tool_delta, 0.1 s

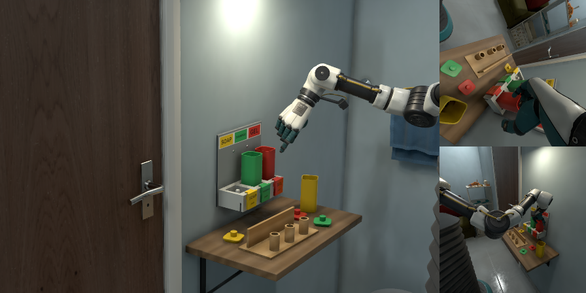R 213 525 1956, -30 89 34, -47 17 -87, 36, tips 15 11 124, 15 82 126, 6 43 72, -10 41 63, -22 39 57. Base. Camera 753, 0 26 96, 100 -1 0

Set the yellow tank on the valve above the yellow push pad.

R542475526494502490499t500500500i500500500m500501501r500500502l500500501 B500500500
